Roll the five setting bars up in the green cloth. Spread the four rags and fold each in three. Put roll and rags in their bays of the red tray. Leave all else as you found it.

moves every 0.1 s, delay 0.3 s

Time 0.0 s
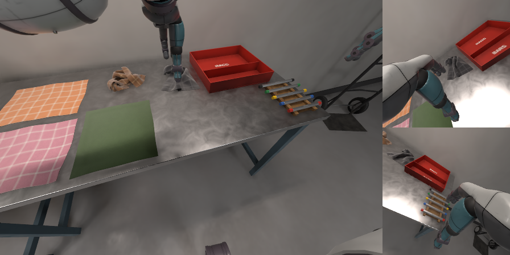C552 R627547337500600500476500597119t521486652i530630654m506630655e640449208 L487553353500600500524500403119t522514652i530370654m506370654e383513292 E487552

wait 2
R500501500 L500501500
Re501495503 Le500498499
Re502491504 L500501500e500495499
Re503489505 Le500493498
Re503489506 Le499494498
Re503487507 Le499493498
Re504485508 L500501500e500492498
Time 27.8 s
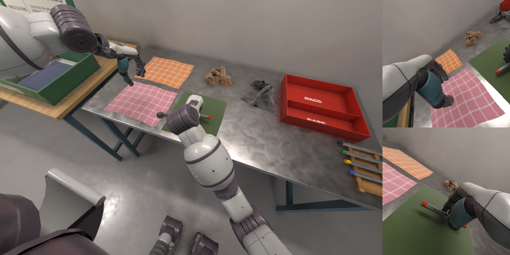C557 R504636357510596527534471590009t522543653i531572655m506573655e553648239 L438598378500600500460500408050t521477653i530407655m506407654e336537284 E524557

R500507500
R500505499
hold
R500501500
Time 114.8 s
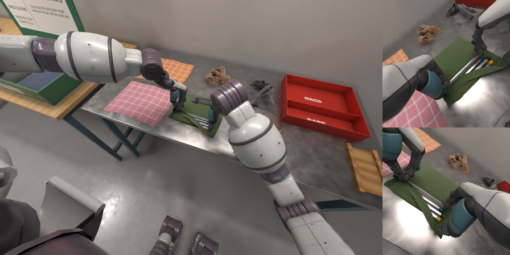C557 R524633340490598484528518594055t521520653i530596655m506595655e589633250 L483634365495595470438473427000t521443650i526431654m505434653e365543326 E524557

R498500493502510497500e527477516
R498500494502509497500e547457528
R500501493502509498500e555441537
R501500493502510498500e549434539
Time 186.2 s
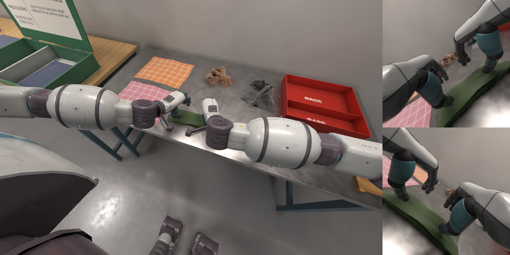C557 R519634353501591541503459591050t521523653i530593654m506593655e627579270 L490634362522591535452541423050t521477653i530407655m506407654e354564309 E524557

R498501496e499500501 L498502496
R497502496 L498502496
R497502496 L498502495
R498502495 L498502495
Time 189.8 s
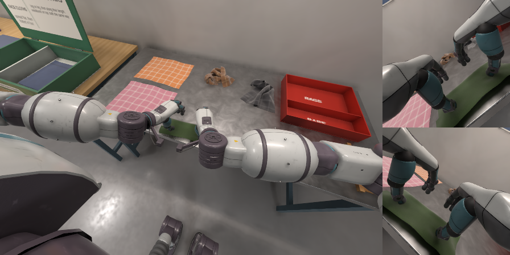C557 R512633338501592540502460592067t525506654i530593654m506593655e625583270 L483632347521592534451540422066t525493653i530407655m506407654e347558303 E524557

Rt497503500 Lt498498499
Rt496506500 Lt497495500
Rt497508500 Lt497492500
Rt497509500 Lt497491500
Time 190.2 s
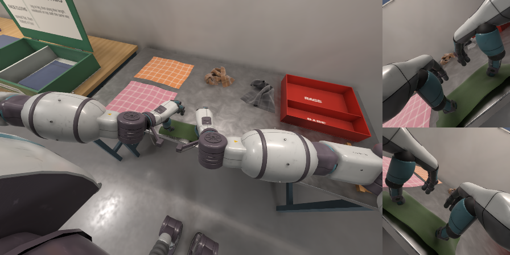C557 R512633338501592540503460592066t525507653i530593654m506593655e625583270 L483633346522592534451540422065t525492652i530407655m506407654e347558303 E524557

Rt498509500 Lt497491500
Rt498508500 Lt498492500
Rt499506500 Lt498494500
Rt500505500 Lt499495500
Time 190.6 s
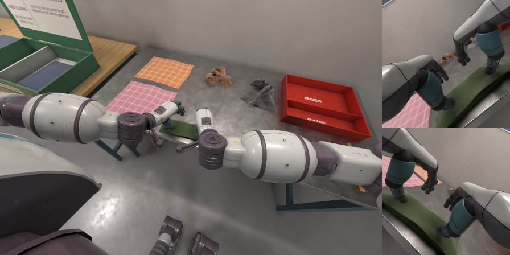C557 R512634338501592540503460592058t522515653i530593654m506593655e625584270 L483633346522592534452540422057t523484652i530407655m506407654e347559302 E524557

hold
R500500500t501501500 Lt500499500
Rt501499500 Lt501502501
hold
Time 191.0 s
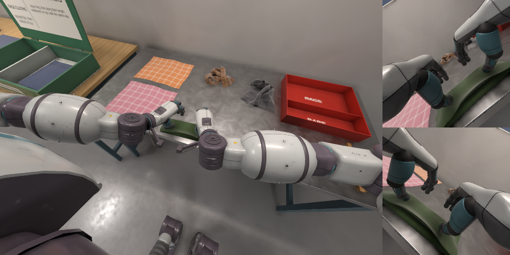C557 R512634338501591541503459591049t520523653i530593654m506593655e625584269 L483634347522591535452541423048t521475652i530407655m506407654e348559302 E524557

hold
Lt500502500
hold
hold
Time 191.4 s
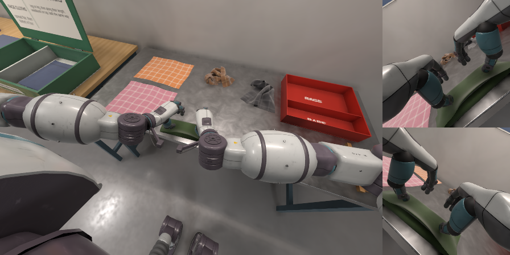C557 R512634338501591541503459591050t521523653i530593654m506593655e625584269 L483634347522591535452541423049t521476653i530407655m506407654e348559302 E524557

hold
hold
Lt501502501
hold
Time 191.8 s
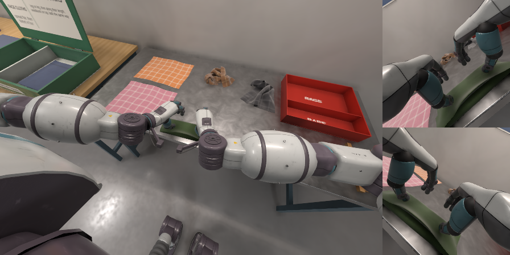C557 R512634338501591541503459591050t521523653i530593654m506593655e625584269 L483634347522591535452541423050t521477653i530407655m506407654e348559302 E524557

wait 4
Lt500503500
hold
hold
hold
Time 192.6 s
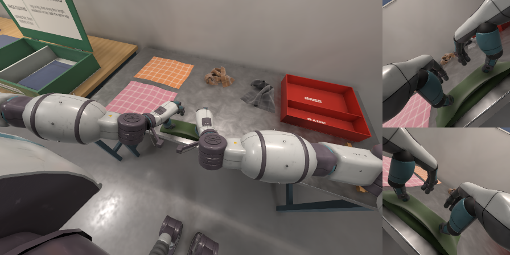C557 R512634338501591541503459591050t521523653i530593654m506593655e625584269 L483634347522591535452541423050t521477653i530407655m506407654e348559302 E524557

hold
hold
hold
Lt500503500
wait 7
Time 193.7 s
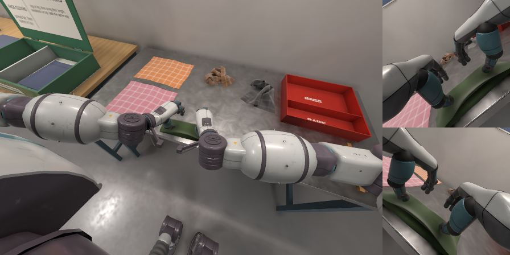C557 R512634338501591541503459591050t521523653i530593654m506593655e625584269 L483634347522591535452541423050t521477653i530407655m506407654e348559302 E524557

hold
hold
hold
hold
hold
Lt500502500
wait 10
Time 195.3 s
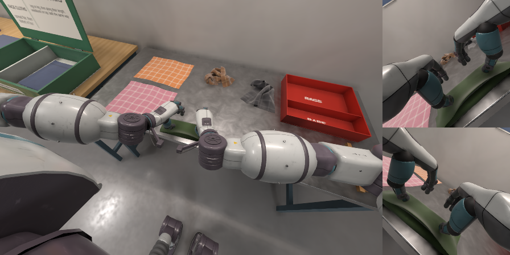C557 R512634338501591541503459591050t521523653i530593654m506593655e625584269 L483634347522591535452541423050t521477653i530407655m506407654e348559302 E524557

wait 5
Lt500503501
hold
hold
hold
Lt500503500
hold
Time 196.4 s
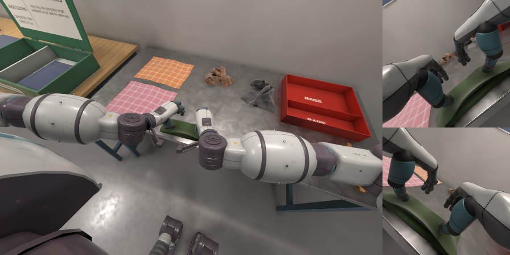C557 R512634338501591541503459591050t521523653i530593654m506593655e625584269 L483634347522591535452541423050t521477654i530407655m506407654e348559302 E524557

hold
hold
hold
hold
hold
hold
Lt500503500
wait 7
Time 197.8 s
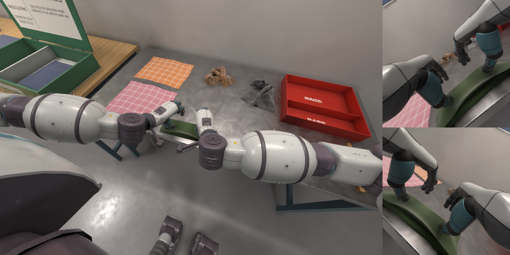C557 R512634338501591541503459591050t521523653i530593654m506593655e625584269 L483634347522591535452541423050t521477653i530407655m506407654e348559302 E524557

hold
hold
hold
hold
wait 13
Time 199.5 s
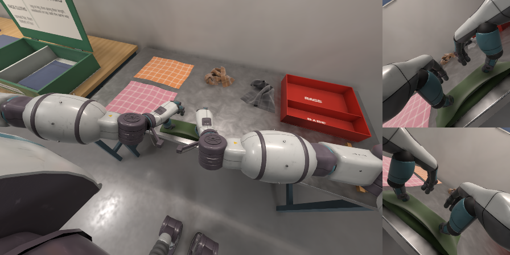C557 R512634338501591541503459591050t521523653i530593654m506593655e625584269 L483634347522591535452541423050t521477653i530407655m506407654e348559302 E524557

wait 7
R500499500498501500500t500501500m500499500 L500499500498500501500t500502500i500501500
R501497500496501500500t500503500i500497500m500497500 L499498500497500502500t500497500i500503500m500503500
R502495500495501500500t501506499m500498499e501490504 L498496501496499503500t500493499i500505499
R503495499494501500500t500501500i500499500m500499500e502488504 L498495501495499503500t500499500i500501500m500501500
R502494499493501500500t500501500i500499500m500499500 L498494500494499503500t500499500i499500500m500501500
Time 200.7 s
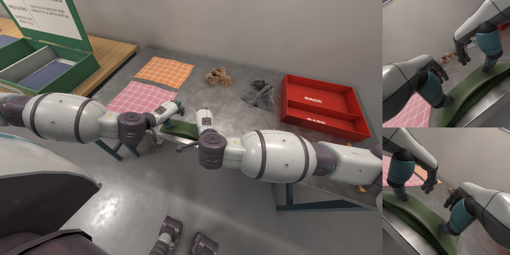C557 R512634338501592540503460592050t521523653i530593654m506593655e624584270 L483634346521592534451540422050t521477653i530407655m506407654e348559302 E524557

R502495499493500500500t500508499i500495499m500496500 L498494500494500503500t501491499i500506499m500504499
R502495499494500500500t499500500i500499500m500499500 L499494500495500503500t500500501i500501500m500501500
R502497499496500501500t500499500 L499496500497500503500t500496500i500503500m500502500
R501498500 Lt499504501i500497501m500499501
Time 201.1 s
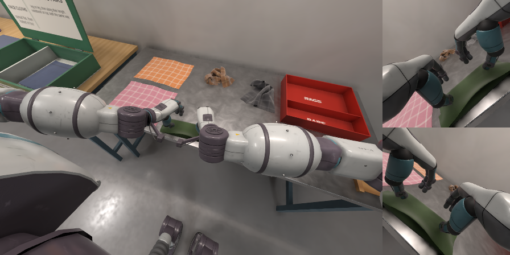C557 R513632337502595531505469595044t522526653i530591654m506591654e625581271 L482632346517595526451531419045t521475653i530410654m506409654e348557303 E524557

R500499500499500500500 L500500500499500500500
L500500500t500503500m500499500
hold
hold
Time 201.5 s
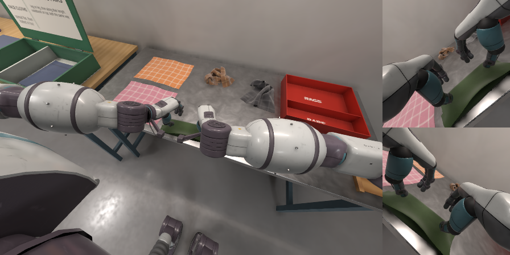C557 R513631337501597526505474596042t521527653i530590654m506590654e626579271 L481631346514596523450526418040t521472653i530412654m506411655e348556304 E524557

hold
R501501500 L500501500
hold
R500502500e499495499 L500502500e502496502
Re498491498 Le503493502
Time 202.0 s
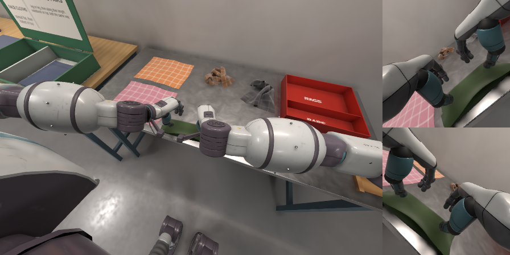C557 R513631337501597526505474597043t521527653i530590654m506590654e625579272 L481631346514596522450526417043t521474653i530411655m506410654e348556304 E524557

Re497487495 Le503491501
Re496486493 Le504491500
R499501499e496483492 Le504489500
Re495483492 Le504489500
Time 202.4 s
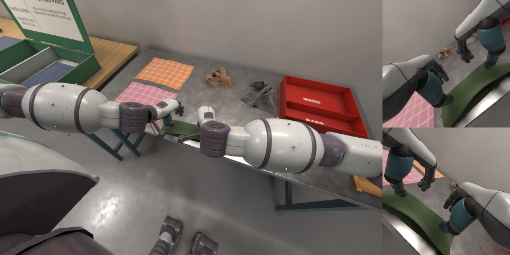C557 R514634338501597526505474597043t521527653i530590654m506590654e626580272 L482634347514596522450526417043t521474653i530411655m506410654e349557305 E524557

Re495483492 Le504489499
R500500500e496483492 Le504490499
Re496484493 L500499500e504491498
R500499500e497487494 Le503493499
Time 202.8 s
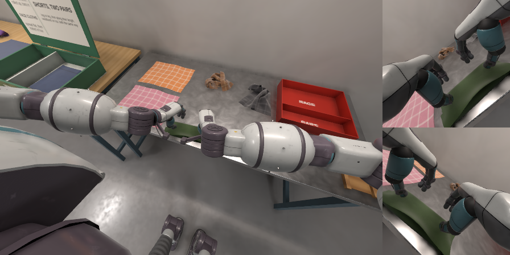C557 R516644342501597526505474597043t521527653i530590654m506590654e626583274 L483644351514596522450526417043t521474653i530411655m506410654e352563309 E524557

Re498492496 L500498500
hold
hold
L500500500
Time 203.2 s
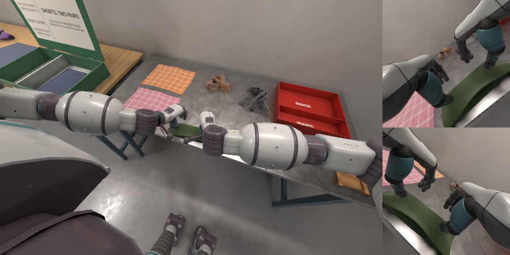C557 R518652346501597526505474597043t521527653i530590654m506590654e626584275 L485652355514596522450526417043t521474653i530411655m506410654e355567312 E524557

L500499501
hold
R500499499 L499499500
R499499497 L498500497
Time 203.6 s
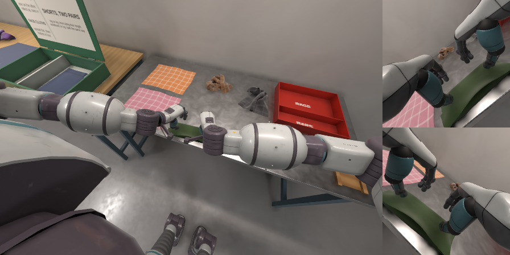C557 R518652346501597526505474597043t521527653i530590654m506590654e626584275 L485652356514597522450526417043t521474653i530411655m506410654e355567312 E524557

R497500494 L497500493500499501500
R496500490 L496500490
R495500488e498503500 L495500488
R495500487e497503501 L494500487
R494501488e497504501 L495501488
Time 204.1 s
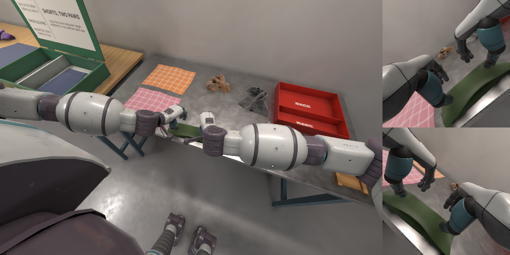C557 R517652345501597526505474597043t521527653i530590654m506590654e626585274 L484652354514597522450526417043t521474653i530411655m506410654e355567312 E524557

R495502490e497505500 L496501490
R497501493e497503500 L497501493
R499501496 L498502496
R500503498 L499504498
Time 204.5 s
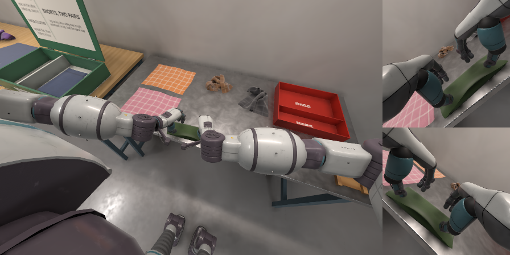C557 R515652340501597526505474597043t521527653i530590654m506590654e625586274 L483652350513597522451526417043t521474653i530411655m506410654e353566310 E524557

R500505500 L500505500
R499506500 L500506500
R499507500 L500507500
R500508500 L500507500
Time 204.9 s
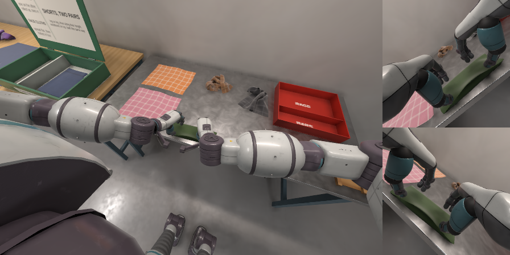C557 R514653337501597526504474597043t521527653i530590654m506590654e625587274 L481653347513597522451526417043t521474653i530411655m506410654e353566309 E524557

R500508499 L500507500
R500507499501501500500 L500507499
R500505500e498501501 L500505499501499500500
R500504500500500500500 L500504500
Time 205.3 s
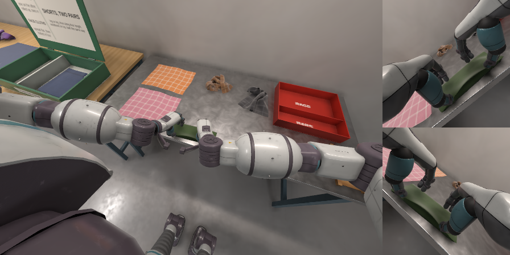C557 R514656337501597526504474597043t521527653i530590654m506590654e624589273 L481656347513597522450526417043t521474653i530411655m506410654e353567309 E524557

L500502500500500500500
hold
hold
hold
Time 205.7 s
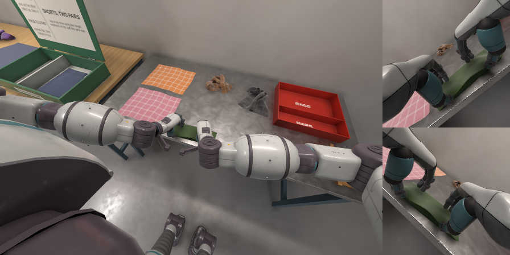C557 R514659337501596526505474596043t521527653i530590654m506590654e623590273 L481659347513596523451526417043t521474653i530411655m506410654e354569310 E524557

hold
hold
R499500498502500500500t500502500i500497500m500497500 L499500499501500500500t500496500i500504500m500503500
R499501496503500500500t500504500i500496500m500495500 L498501497503500499500t500494500i500505500m500505500
R498502494504500500500i500496500 L497502494504500498500i500505500
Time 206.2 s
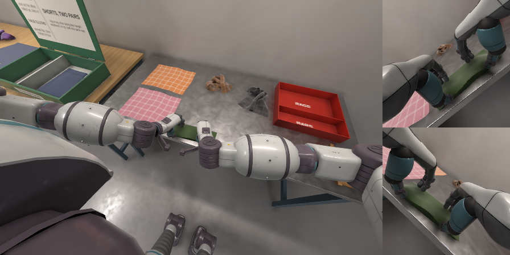C557 R514659337501597526505474596043t521527653i530590654m506590654e623590273 L481659347513597523451526417043t521474653i530411655m506410654e354569310 E524557

R498502494506500499500t500504500i500496500m500495500 L497502493505500497500t500495500i500505500m500505500
R498502493507500499500t500503500i500496500m500496500 L497502494506500496500i500502500m500501500
R498502494507500500500t500503500 L497502495506500496500t501488497i500508498m500504499
R499501495508500500500i500499500m500499500 L497502495507500496500t500499500i500501500m500502500
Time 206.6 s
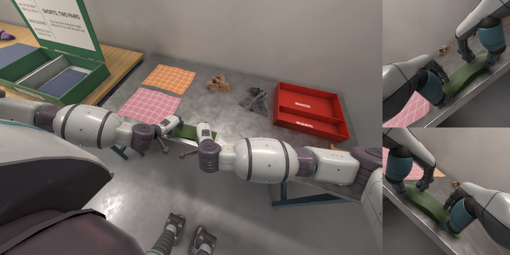C557 R513659336501595530505469595035t522530653i530586654m506585654e623592272 L481659346515595527451530418033t522469653i530416655m506415654e353569309 E524557

R500501495510500499500t500510498i500494499m500497499e498508495 L498501496508500495500t500495499i500504499m500502499
R500501495511500499500t500501500i500499500m500499500e497509495 L498501496509500494500t499505501i500497501m500500501
R500501496512500499500t500504499i500497499m500498499e497511494 L497501497510500493500
R500502496513501500500t500496501i500502501m500501501e497513493 L497502496511500493500
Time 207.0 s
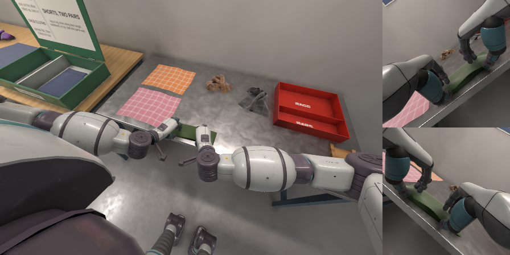C557 R513660334502591541504459591029t522533653i530582654m506582654e623596269 L480660344520591535453541422022t522462652i530421654m506418654e352570306 E524557

R500501496514501500500 L498501497512499493500
R500501496513500499500 L499501497511499494500
R500501496511500499500 L499501497510500494500
R500502497509500499500 L499501499508500495500
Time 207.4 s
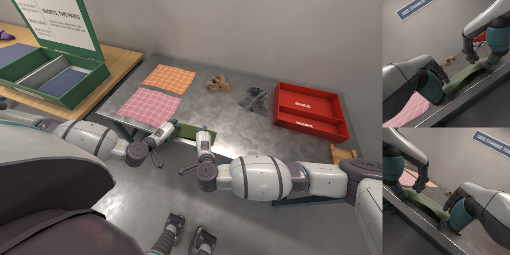C557 R513660333503584554504446584023t522537652i530580654m506580654e622600267 L479660343527584547457554428027t521465653i530419655m506418655e351573303 E524557

R500501498507500500500 L499501499506500496500
hold
R500501500501500500500
R500500500
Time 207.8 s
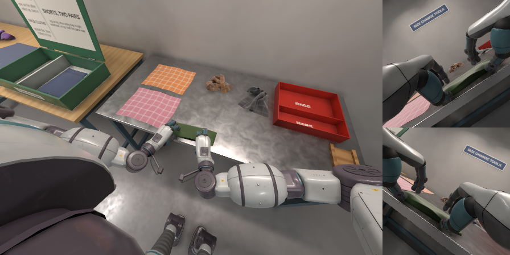C557 R513660332504573568504432573027t522534653i530581655m506581655e621605264 L479659342535573559463568437027t521466653i530419655m506418655e352577302 E524557

Re499498503
hold
hold
hold
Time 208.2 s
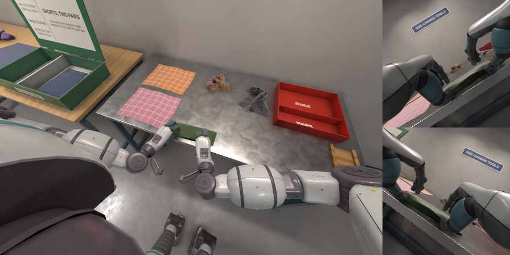C557 R513660332503572569504430572027t522534653i530581655m506581655e620606263 L479659342535572560464569438027t521466653i530419655m506418655e352578302 E524557

R501499502 L501500501
R501498503 L501499502m500501499
R501498503 L501498503
R501498502t500501501i500498500m500498500 L500498502t500499500i500502500m500502500
R501497501t500502499i500497499m500498499 L500498501t500498500m500501500
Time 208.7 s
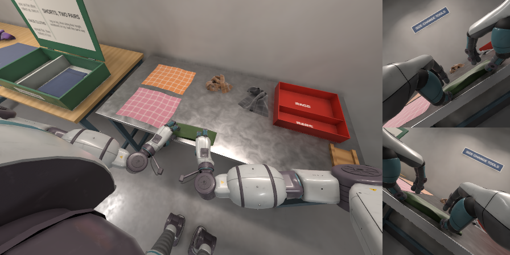C557 R513659332503572569504430572027t522534653i530581655m506581655e620605264 L479659342535572560464569438027t521466653i530419655m506418655e352578302 E524557

R501497501t500508499i500494499m500497499 L501497501t501491498i500505498m500502499
R501497501t500503500i500498500m500498500 L501497501t500498500i500502500m500502500
R501498501t500504500i500498500m500499500 L500497501t500500501i500503500m500504500
R501498501t501512497i500492498m500495499 L500498502t499505501i500501501m500503501
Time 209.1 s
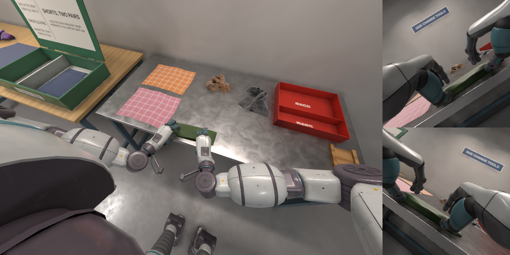C557 R513659333503572569504430572026t522535653i530581655m506581655e621604264 L479659343535572560464569438026t521466653i530419655m506420654e352578302 E524557

R501498501t500501500i500498500m500498500 Lt500498500i500501500m500501500
Rt500503499i500498499 Lt501486497i500507498m500503499
Rt501510497i500494498m500496499 L500500500t500497500i500501500m500501500
Rt499498501i500500501m500498500 Lt500499500i500501500m500501500
